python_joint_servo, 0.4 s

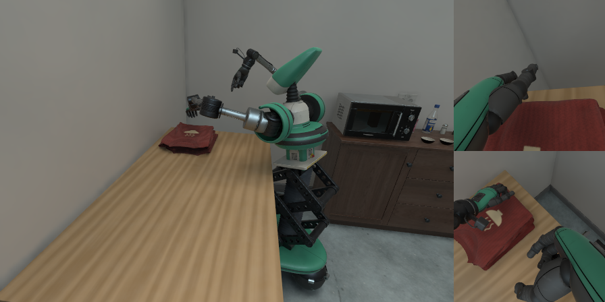R joints 128 27 -70 93 104 -96 114, 462 36 1166, -22 64 -73, 76 -36 -54, 27, tips 15 18 124, 15 76 125, 6 43 74, -10 40 66, -21 39 59. L joints 121 41 -113 76 118 -36 2, 691 132 929, 3 -27 -96, -88 44 -15, 0, tips 64 -96 80, 23 -81 105, 4 -84 111, -14 -79 106, -32 -69 91. Torso joints 164. Base. Camera -498 1199 1434, 59 -69 -42, -75 -66 4
right.servo_j([2.230, 0.478, -1.229, 1.615, 1.822, -1.679, 1.991])
right.gripper.move(0.027)
right.move_thumb(0.015, 0.018, 0.124)
right.move_index(0.015, 0.076, 0.125)
right.move_middle(0.006, 0.043, 0.074)
right.move_ring(-0.010, 0.040, 0.066)
right.move_little(-0.021, 0.039, 0.059)
left.servo_j([2.109, 0.710, -1.976, 1.328, 2.055, -0.623, 0.032])
left.gripper.move(0.000)
left.move_thumb(0.064, -0.096, 0.080)
left.move_index(0.023, -0.081, 0.105)
left.move_middle(0.004, -0.084, 0.111)
left.move_ring(-0.014, -0.079, 0.106)
left.move_little(-0.032, -0.069, 0.091)
torso.move(0.164)
base.move(0.000, 0.000, 0.000)

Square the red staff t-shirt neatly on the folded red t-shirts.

right.servo_j([2.229, 0.479, -1.229, 1.615, 1.822, -1.678, 1.991])
right.move_index(0.015, 0.077, 0.125)
right.move_ring(-0.010, 0.040, 0.065)
left.servo_j([2.001, 0.481, -1.907, 1.016, 2.123, -0.694, 0.000])
left.move_thumb(0.065, -0.096, 0.080)
